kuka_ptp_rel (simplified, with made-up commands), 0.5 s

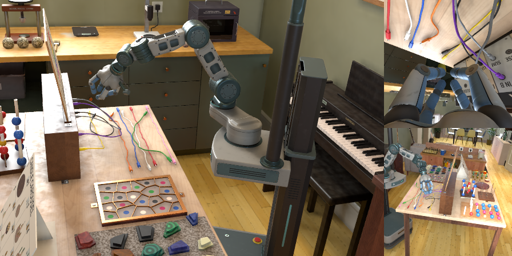R joints 50 -73 25 93 32 31 -21, 697 -72 135, 55 -26 -79, 81 40 44, 23, tips 0 -21 157, 21 0 157, 0 21 158, -21 0 157. Torso joints 554. Base. Camera 37 1670 925, 12 -88 -45, -98 -17 7

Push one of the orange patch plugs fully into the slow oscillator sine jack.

PTP_REL {A1 -8.22, A2 6.43, A3 5.73, A4 -6.38, A5 12.91, A6 9.07, A7 10.47}
GRIP(23.5)
